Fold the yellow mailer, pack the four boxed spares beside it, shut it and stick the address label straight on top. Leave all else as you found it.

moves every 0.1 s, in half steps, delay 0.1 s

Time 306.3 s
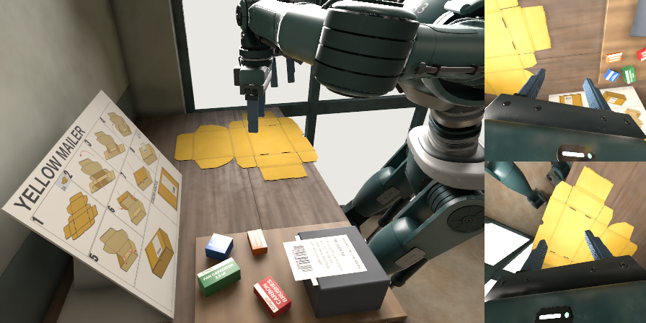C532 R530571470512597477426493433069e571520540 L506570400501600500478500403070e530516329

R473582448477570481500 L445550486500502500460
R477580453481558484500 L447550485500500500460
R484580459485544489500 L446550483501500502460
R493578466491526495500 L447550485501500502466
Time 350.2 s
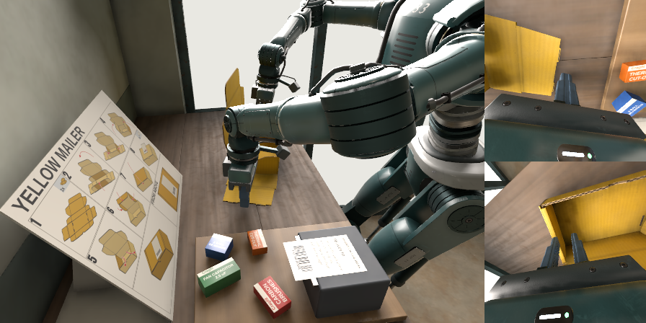C532 R515602472490599503481502402024e560525529 L499616385500600500482500402000e533532325

hold
hold
L502504510
L507504519499498498500
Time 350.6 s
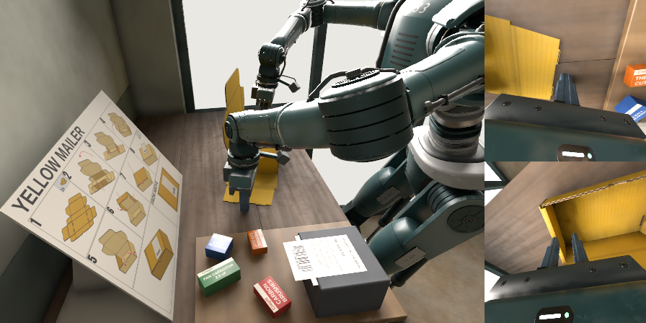C532 R515602472490599503481502402024e560525529 L499619385499600500482500402000e532533325

L509504527
L506504526
L501504519
hold
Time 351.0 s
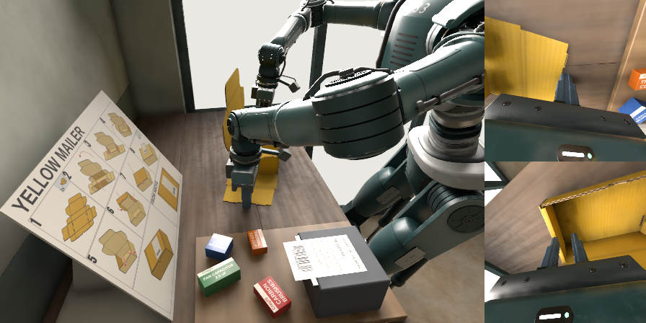C532 R515602472490599504481502402025e560525529 L501619388500600499483499401000e531533328

L502504514
hold
hold
L502498514506500500500
L500492517511500500500
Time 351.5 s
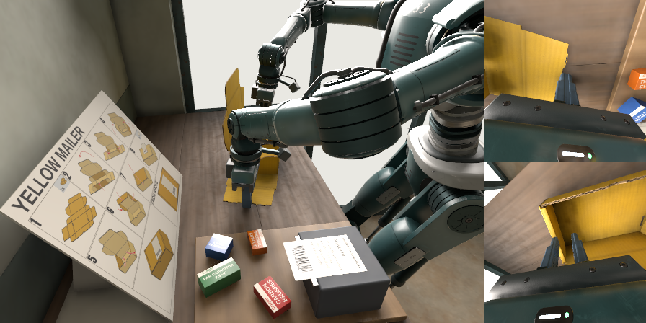C532 R515602472490599504481502402025e560525529 L501618388500600498483498401000e531533328

L500486517521502498500
L499480518532502498500
L501478519538500498500
L500476522542500496500
